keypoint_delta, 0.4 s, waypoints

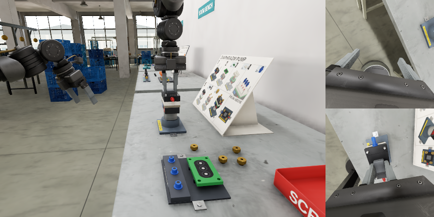R 25 145 715, 0 100 0, 100 0 9, 27. L -310 187 734, 32 91 27, 81 -11 -58, 110. Base. Camera 298, -1 29 96, 100 2 0

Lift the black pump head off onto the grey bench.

R507447497528500503474500498 L500500500 B500500500
